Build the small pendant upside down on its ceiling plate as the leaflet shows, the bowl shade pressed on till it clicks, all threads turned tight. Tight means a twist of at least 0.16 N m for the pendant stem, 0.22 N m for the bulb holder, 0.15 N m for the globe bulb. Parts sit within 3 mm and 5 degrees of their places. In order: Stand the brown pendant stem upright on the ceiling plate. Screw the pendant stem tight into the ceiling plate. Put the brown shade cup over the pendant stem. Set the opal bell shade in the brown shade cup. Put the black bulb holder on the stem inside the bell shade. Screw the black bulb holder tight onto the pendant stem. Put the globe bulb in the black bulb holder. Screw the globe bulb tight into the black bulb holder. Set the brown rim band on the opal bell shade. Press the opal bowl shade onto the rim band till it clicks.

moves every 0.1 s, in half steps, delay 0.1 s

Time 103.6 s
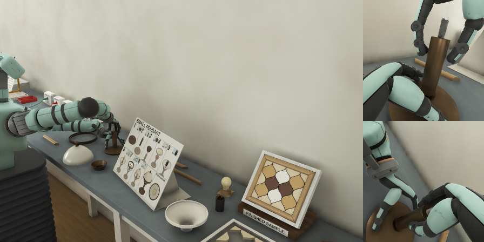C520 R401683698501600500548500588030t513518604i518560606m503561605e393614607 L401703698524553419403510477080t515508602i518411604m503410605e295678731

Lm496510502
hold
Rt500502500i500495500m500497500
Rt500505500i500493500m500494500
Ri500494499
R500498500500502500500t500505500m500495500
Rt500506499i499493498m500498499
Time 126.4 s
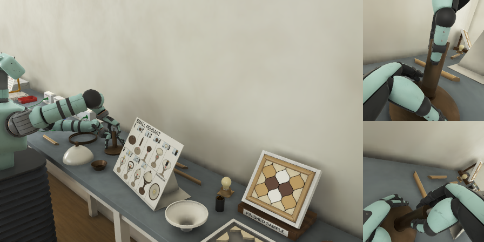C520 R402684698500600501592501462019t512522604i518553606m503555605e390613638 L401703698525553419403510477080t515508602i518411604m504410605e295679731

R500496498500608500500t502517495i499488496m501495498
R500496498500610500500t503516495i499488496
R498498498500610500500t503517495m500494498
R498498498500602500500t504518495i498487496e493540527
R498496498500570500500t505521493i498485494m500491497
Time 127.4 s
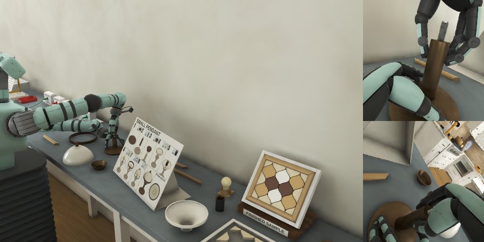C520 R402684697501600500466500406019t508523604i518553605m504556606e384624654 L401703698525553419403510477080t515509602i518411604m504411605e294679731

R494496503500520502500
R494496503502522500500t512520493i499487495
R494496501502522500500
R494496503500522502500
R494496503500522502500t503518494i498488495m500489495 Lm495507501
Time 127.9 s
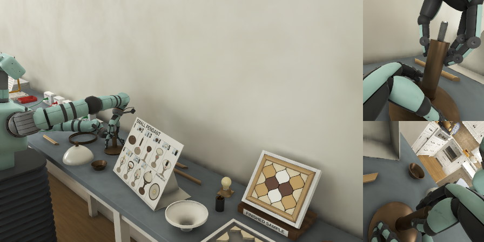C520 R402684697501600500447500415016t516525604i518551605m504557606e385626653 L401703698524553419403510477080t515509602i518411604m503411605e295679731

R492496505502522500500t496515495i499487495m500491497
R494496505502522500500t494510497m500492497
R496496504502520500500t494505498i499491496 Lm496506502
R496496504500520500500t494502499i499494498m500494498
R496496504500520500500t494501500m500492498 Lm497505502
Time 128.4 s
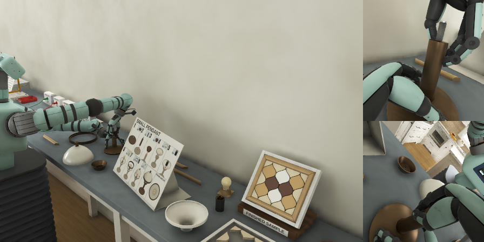C520 R402684697500600500430500429002t520536601i518546604m503556605e387629652 L401703698525553419403510477080t515509602i518411604m502412605e294679731

R496496504502520500500t494499501i500496499m500493498
R494496505502520500500t494498501i499497499m500494498
R496498504502512500500t494496501i499499500m500494498 Lm498506501
R497498506t495496501i500501500
Rt495495502i500501501m500495499
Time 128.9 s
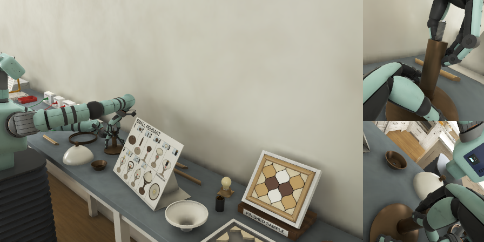C520 R402684696500600499418500443005t518533602i517546604m503556606e388631649 L401703698524553419403510477080t515509602i518411604m502410606e295679731

Rt495495502i500501501
Rm500495499 Lm499507500
R496498504t496497500i500501500m500495498
Rt497498500
Rt498498500m500496499
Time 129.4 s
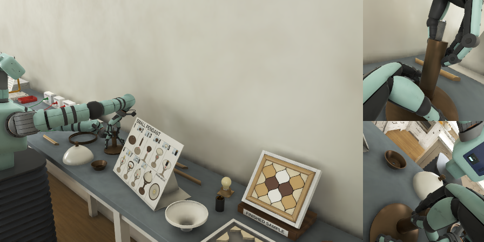C520 R402684697500600499417500444011t516528604i518547605m504557607e388631649 L401703698524553419403509477080t516509602i518411604m503410605e295679731

Rt500501500m500498500
Rt501502500m500500501 Lm499506502
Rt501501500i500501500m500501500
Rt501499500i500502500m500501499
Rt500498500i500503500m500502499
Rt500494500i500507500m500504499
Rt498493500i500514500m500506499
Rt497494500i499514500m500502499
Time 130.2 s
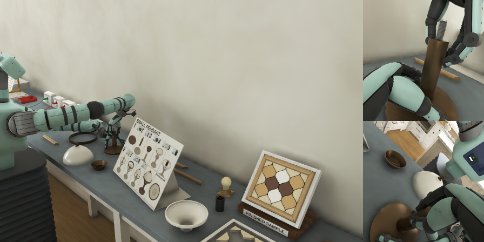C520 R402684697500600499417500444018t516525604i518551605m504561606e388631649 L401703698524553419403509477080t516509602i518411604m504410605e295679731

Rt497496500i499509500m500499499
R500496496i499501500m500497499
R500476496m500497500
R498452498 Lm498507501
R498428498
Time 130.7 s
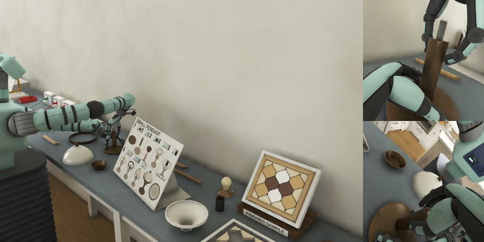C520 R402682697500600500418500443030t513519604i517562605m504562605e388630649 L401703698524553419403509477080t516509602i518411604m504410605e295679731

R498412498
R498418498i500499501e476432517
R498434498e472440519
R498460498
hold
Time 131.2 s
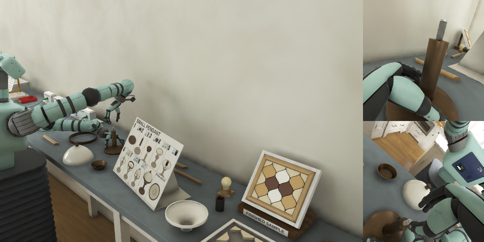C520 R402662698500600500418500443029t513519604i517561606m504561605e384614651 L401703698524553419403509477080t516509602i518411604m504410605e295679731

hold
hold
hold
hold
R495500494
hold
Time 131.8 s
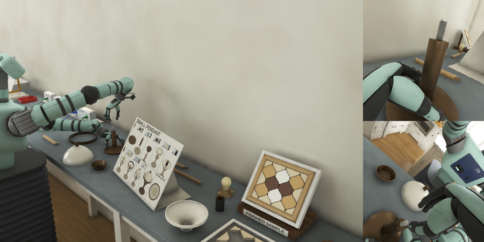C520 R402660698500600500418500443029t513519604i517560606m504561605e383613651 L401703698524553419403509477080t516509602i518411604m504410605e295678731

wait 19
Lm497507501
hold
hold
hold
hold
hold
Lm498507501
hold
hold
hold
Lm498507502
hold
hold
hold
hold
hold
Lm499508501
hold
hold
hold
hold
hold
hold
hold
Lm498507501
hold
hold
hold
hold
hold
hold
hold
hold
Lm497507501
hold
hold
hold
hold
hold
hold
hold
hold
Lm498508501
hold
hold
hold
hold
hold
hold
hold
hold
hold
hold
hold
hold
Lm499507501
hold
hold
hold
hold
hold
hold
Lm498507501
hold
Rt499496501i501506500m500502500
Rt499481501i501521498m500513500
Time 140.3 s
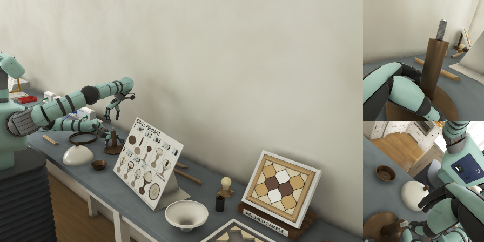C520 R401660697500600500418500443029t513519604i517560606m504561605e384613650 L401703698524553419403509477080t516509602i518411604m504410605e295678731

Rt499464495i500535493m500530496 Lm498507502
Rt500459487i500540486m500542489
Rt500466483i500529487m500537486
Rt499482488i500518489
Rt501493493m500511493
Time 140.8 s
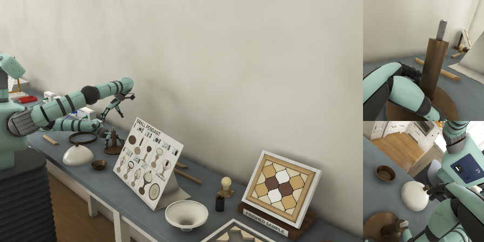C520 R401660697500600500418500443080t512477596i518602595m504600598e384613650 L401703698524553419403509477080t516509602i518411604m504410605e295678731

Rt501498497m500504497
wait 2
Lm497508501
Rt500500501i500499501m500499501
R496498480500514500500t500506506i500493506m500493506e513498473
R490498459500536500500t500511509i500488509m500488509e537504430
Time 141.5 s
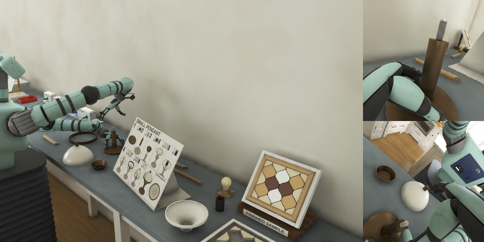C520 R401660697500600500418500443080t513469589i518610590m504611591e384613650 L401703698524553419403509477080t516509602i518411604m503410605e295678731

R487498447500548500500t500511508i500487509m500488509e542514403
R486496443500552500500t500508505i500494504m500495504
R486496445500554502500t500504503i500496503m500496503
R487496447500554502500t500500501i500499500m500499500
R487496447500554502500t500502501i500491504m500493502
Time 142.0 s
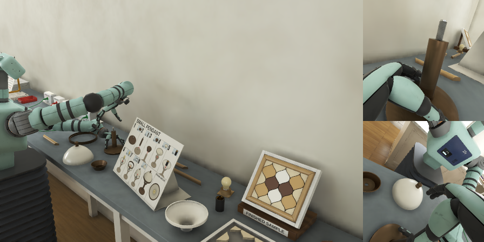C520 R398660684501600500402501482080t513481599i518598599m504599600e393616625 L401703698524553419403509477080t516509602i518411604m503410605e295679731

R487496447500554502500t500496497i500499501m500499501 Lm498507501
R487500447500554502500t500501500i500501500
R487504449500552502500t500510503i500496501m500498501
R487510449500552500500t500499499i500501499m500501499
R487516449500552500500t500499499i500502499
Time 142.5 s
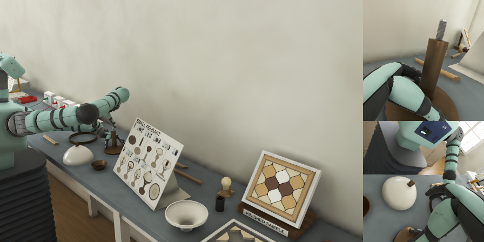C520 R395661670500600500406500533080t513483600i518594601m504596602e393619597 L401703698524553419403509477080t516509602i518411604m503410605e295678731

R487522451500552502500t500496499
R487530451500554502500t501499500m500501500
R489544453500554500500t500500501
R489556455500552500500
R490562457500550500500t499500500 Lm499507501
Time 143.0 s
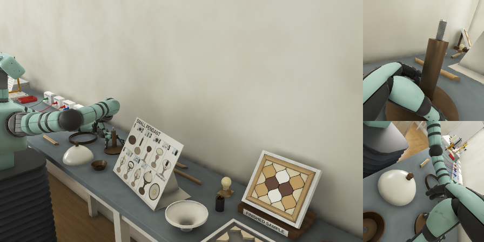C520 R392669656500600500435501576080t514482600i518596600m504597601e382617573 L401703698524553419403509477080t516509602i518411604m503410605e295678731

R490568459500550500500
R490564465500546500500
R493552471500536500500
R496530482502522500500
R497508494
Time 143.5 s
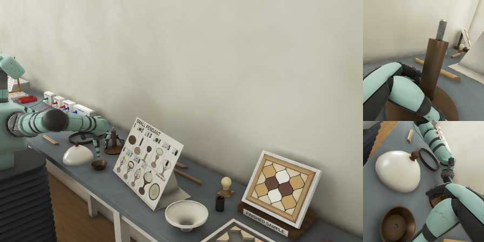C520 R389687645500600500474500597080t513482600i518596600m504597601e372613563 L401703698524553419403509477080t516509602i518411604m504410605e295678731

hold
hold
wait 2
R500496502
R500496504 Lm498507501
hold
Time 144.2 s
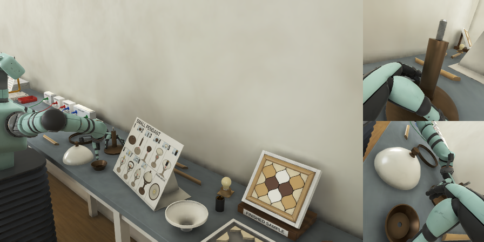C520 R389688645500600500477500597080t513482600i518596600m504597601e371613562 L401703698524553419403509477080t516509602i518411604m504410605e295678731

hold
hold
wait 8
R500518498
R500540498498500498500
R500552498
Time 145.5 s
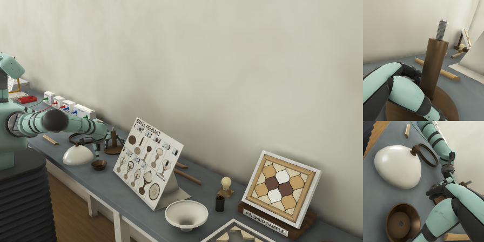C520 R389692645500600500477500597080t513482600i518596600m504597601e372613563 L401703698524553419403509477080t516509602i518411604m504410605e295678731

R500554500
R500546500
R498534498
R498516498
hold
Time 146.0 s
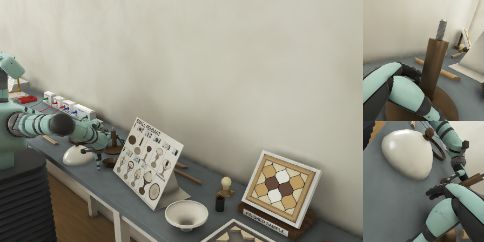C520 R390704645500600499477501597080t513482600i518596600m504597601e377619566 L401703698524553419403509477080t516509602i518411604m504410605e295678731

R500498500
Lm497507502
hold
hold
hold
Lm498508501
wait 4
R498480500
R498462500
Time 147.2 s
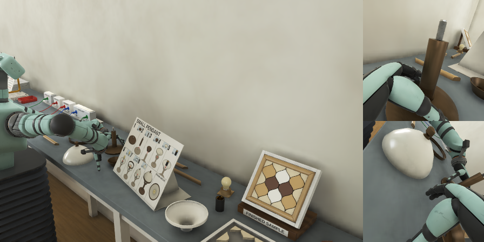C520 R390705645501600499477501597080t513482600i518596600m504597601e377619566 L401703698524553419403509477080t516509602i518411604m503410605e295678731

R498448500
R498440500
R498444502 Lm499507501
R498456500
R498474500
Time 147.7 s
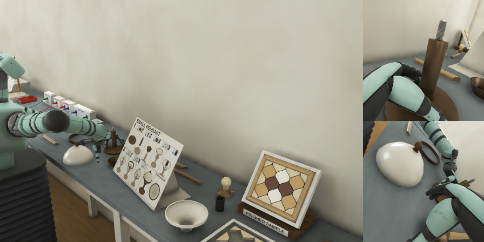C520 R390691645501600499477501597080t513482600i518596600m504597601e373614563 L401703698524553419403509477080t516509602i518411604m503410605e295678731

R498490500
hold
hold
hold
hold
hold
Lm498507501
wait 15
R521498512500512500500
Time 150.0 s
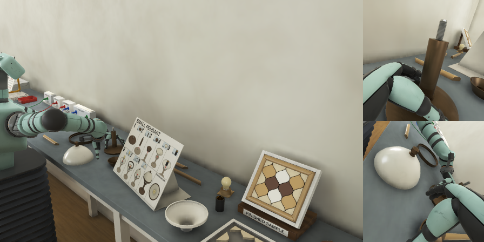C520 R390688645501600499477501597080t513482600i518596600m504597601e371613563 L401703698524553419403509477080t516509602i518411604m504410605e295678731

R547498525500524500500
R562498534502532502500
R570498539502536500500
R562498534500532500500
R547498525500526500500 Lm498507502
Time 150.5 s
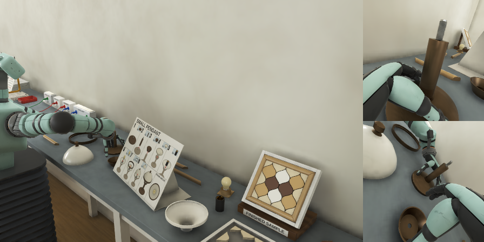C520 R404688653499600500503500600080t513482600i518596600m504597601e377617567 L401703698524553419403509477080t516509602i518411604m504410605e295678731

R525496514502516498500
R507496505
hold
hold
hold
hold
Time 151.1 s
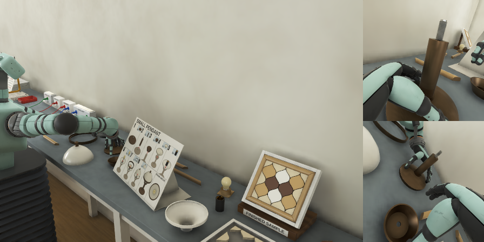C520 R409688655500600501512499599080t513482600i518596600m504597601e380619570 L401703698524553419403509477080t516509602i518411604m504410605e295678731

Lm498508501
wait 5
R498518498
R500540498498498500500
R500552500
R498554500e516520517
R498546500e514516515 Lm497507500
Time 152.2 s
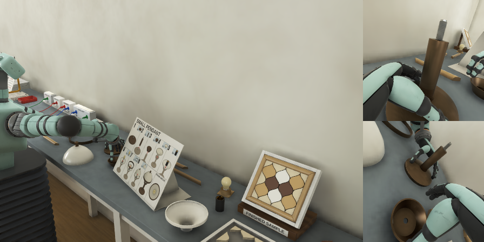C520 R409698655499600500511500599080t513482600i518596600m504597601e382622571 L401703698524553419403509477080t516509602i518411604m504410605e295678731

R498534500e509512509
R498518498
R498502500500500498500 Lm498507501
hold
R498498500
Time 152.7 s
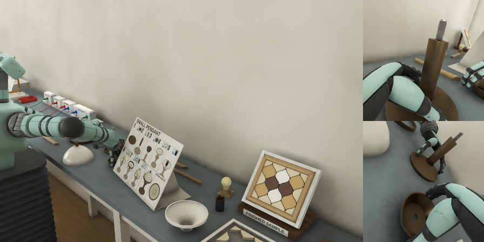C520 R409704655500600500511500599080t513482600i518596600m504597601e384625573 L401703698524553419403509477080t516509602i518411604m503410604e295679731

Lm498507502
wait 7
Rt500503502i500497502m500496502 Lm499508502
Rt500509504i500492505m500491504
Rt500514505i500488505m500488504
Rt500515503i500487503m500488502
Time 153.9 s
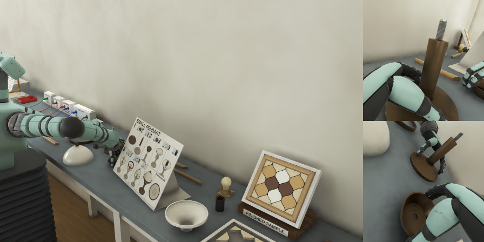C520 R409705655500600500511500599080t513485601i518594602m504594603e384625573 L401703698524553419403509477080t516509602i518411604m503410605e295679731

Ri500490502m500490501
Rt500506502i500498501m500498501
Rt501521503i499488503m500495501
Rt502538500i499476503m500490500 Lm498507501
R498492500t502541499i499472503m500488500
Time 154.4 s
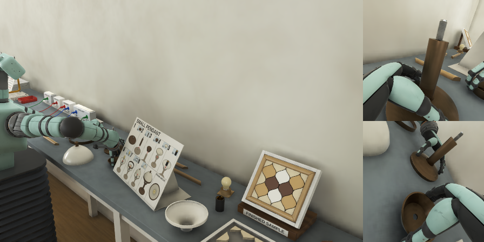C520 R409705655500600500511500599078t512494604i518588604m504582606e384625573 L401703698524553419403509477080t516509602i518411604m504410606e295679731

R500472500t502544497i499465502m500482498
R498448504
R496424517500496500500
R495406531500492500500
R491402549500488500500 Lm498507501
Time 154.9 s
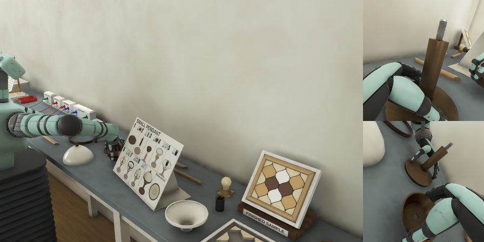C520 R409694657500600500510500599075t513496605i519586605m503581606e382621572 L401703698524553419403509477080t516509602i518411604m504410605e295679731

R489404565500484500500
R489408573500482500500
R488416580500480500500
R485436592500478500500
R482462602502476500500e536504599
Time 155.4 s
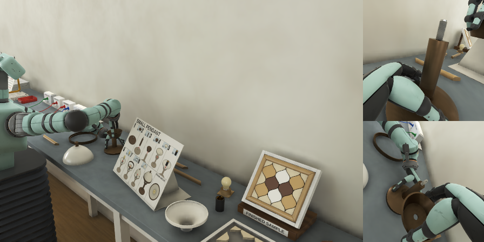C520 R407669675500600499494501600074t513496605i519586605m503581606e388620583 L401703698524553419403509477080t516509602i518411604m504410605e295679731

R483486608502474500500e531512609
R484500602500474500500e523516608
R486504582502480500500e513516589 Le502500498
R490504559502486500500
R493504529502492500500
